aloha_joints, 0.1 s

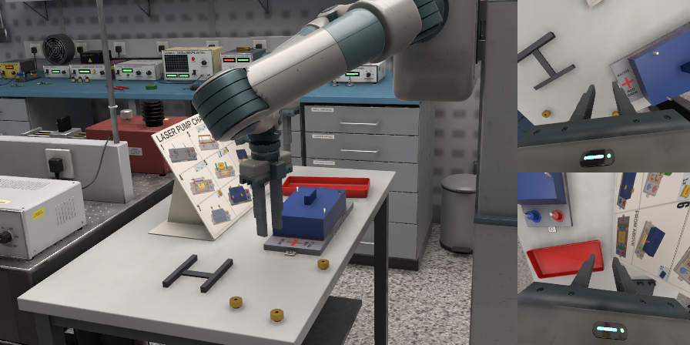R joints 78 40 -101 116 -107 77 -2, 506 -178 121, 0 0 -100, 99 -16 -1, 42. L joints 65 57 -102 135 -123 78 63, 373 265 77, -1 0 -100, -34 -94 0, 42. Torso joints 876. Base. Camera -134 1546 633, 36 -88 -29, -93 -36 -5
[1.141, 1.001, -1.777, 2.353, -2.145, 1.353, 1.098, 0.33, 1.365, 0.705, -1.768, 2.029, -1.861, 1.348, -0.039, 0.33, 0.876, 0.000, 0.000, 0.000]

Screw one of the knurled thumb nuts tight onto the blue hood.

[1.095, 1.030, -1.766, 2.302, -2.182, 1.313, 1.167, 0.33, 1.365, 0.705, -1.768, 2.029, -1.861, 1.349, -0.039, 0.33, 0.876, 0.000, 0.000, 0.000]
